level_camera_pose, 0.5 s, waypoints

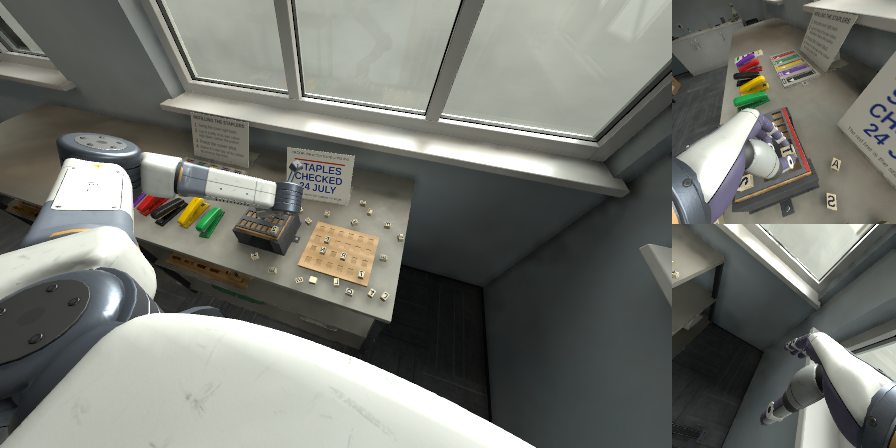R 548 370 23, 0 100 0, 38 0 93, 96, tips 15 -12 123, 21 106 124, 4 106 125, -13 107 122, -28 104 102. L -189 567 490, 12 91 39, 96 0 -29, 3, tips 16 -34 124, 16 -61 126, 7 -44 66, -10 -41 59, -21 -40 54. Base. Head 22 53. Camera 674, 0 80 60, 100 0 0
R637592256500600500538500593096t500500500i500500500m500500500r500500500l500500500 L453642372512591539596500471003t500500500i500500500m500500500r500500500l500500500 B500500500 E500500

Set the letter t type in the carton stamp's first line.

L453642373512591539596500471001t500496499i501506498
